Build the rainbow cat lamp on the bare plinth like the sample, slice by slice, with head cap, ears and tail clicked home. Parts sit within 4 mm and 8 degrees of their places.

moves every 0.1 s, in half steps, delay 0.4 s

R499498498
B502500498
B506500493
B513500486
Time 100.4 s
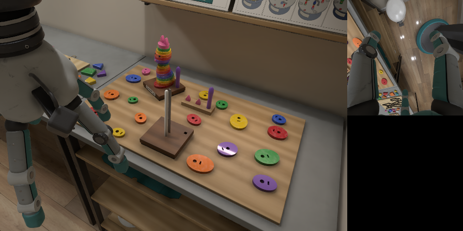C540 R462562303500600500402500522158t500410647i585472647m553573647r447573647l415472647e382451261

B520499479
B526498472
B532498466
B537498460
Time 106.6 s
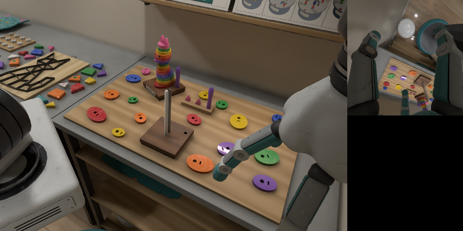C540 R537562288500600500444500583158t500410647i596469641m553573647r447573647l404469641e440482316

Rt500485492i502499497m504505497r496505497l498499497
Rt500472481i501500498l499500498
Rt500474481i500500499l500500499
Ri500500499l500500499
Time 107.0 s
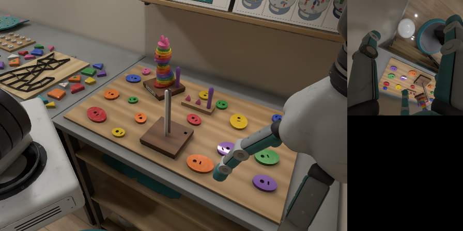C540 R537562288500600500444500583158t500410647i611464631m553573647r447573647l389464631e440482316

Rt500495495
hold
hold
hold
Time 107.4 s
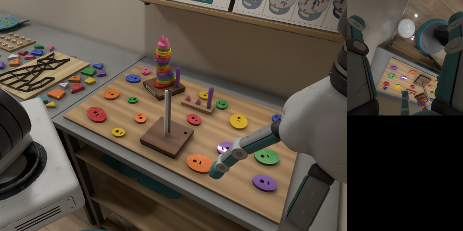C540 R537562288500600500444500583158t500384629i612464629m556577644r444577644l388464629e440482316

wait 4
R497498499
hold
hold
hold
R497496519498506501500
R494490537496514500500
R490490554494528501500
R489492561490542502500
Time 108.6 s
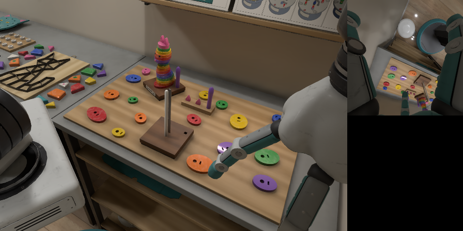C540 R536562288500600500444500583158t500382627i610464631m556578644r444578644l390464631e440482316

R489498566491552504500
R490504567491560504500
R489508566494566502500
R490510563499568503500
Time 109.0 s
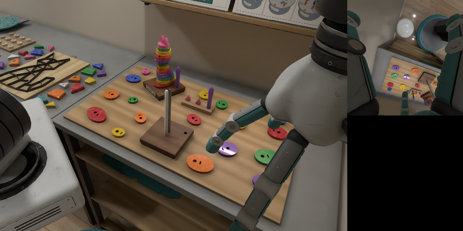C540 R535560297499600496458503591158t500382627i610464631m557578644r443578644l390464631e437481317

R490512559500568500500
R491514556502568499500
R490512554502570499500
R492512553502570499500
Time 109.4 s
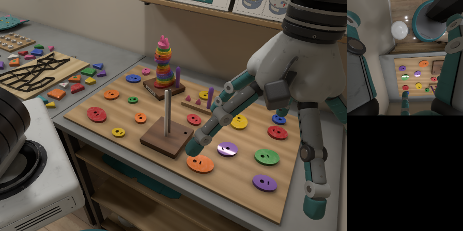C540 R533561311494599492503508600158t500382627i610464631m557578644r443578644l390464631e437481320

R492514553501570502500
R492514553500570504500
R491514551501570506500
R492514553502570506500
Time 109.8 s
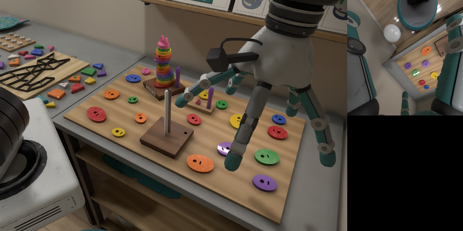C540 R531564324491600496552508585158t500382627i610464631m557578644r443578644l390464631e437481321

R492512553502570506500
R493512555503568507500
R493512555507566512500
R494512557513564516500
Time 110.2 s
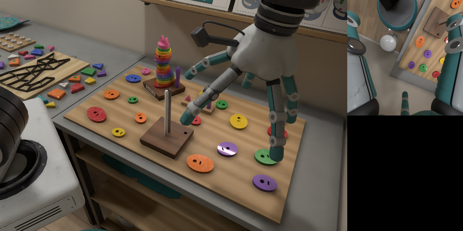C540 R530568336487599502588511547158t500382627i610464631m557578644r443578644l390464631e439482323

R494510557523560523500
R496510556531554526500
R498508555537548526500
R497506560539542525500
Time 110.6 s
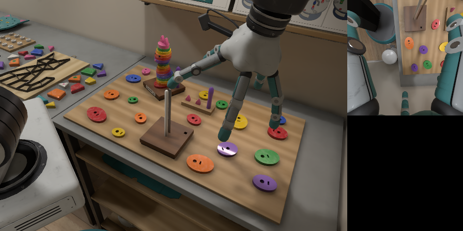C540 R528571349483598513598517498158t500382627i610464631m557578644r443578644l390464631e442482324

R497506571534528518500
R497508580524512511500
R494508579515502504500
R493506566507500501500
